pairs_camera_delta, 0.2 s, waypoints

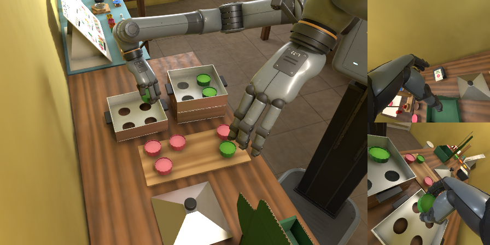R -124 -102 1069, -6 65 76, 57 65 -51, 49, tips 17 14 123, 27 79 125, 6 79 125, -13 42 57. L 131 -5 516, 0 69 72, 71 -51 48, 96, tips 17 13 122, 29 -106 123, 6 -107 125, -18 -107 121. Base. Camera 840, 0 -69 -72

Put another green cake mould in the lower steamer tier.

R: position x=+56 y=-71 z=+43 rotation rx=+0.6 ry=-10.5 rz=-10.6 grip=-14 thumb thumb_x=+1 thumb_y=+12 thumb_z=-1 index index_x=-1 index_y=-8 index_z=-1 middle middle_x=+0 middle_y=-7 middle_z=-1 ring ring_x=+0 ring_y=-1 ring_z=+0 | L: position x=+1 y=-2 z=+0 | base forward=+0 left=+0 turn_left=+0.0
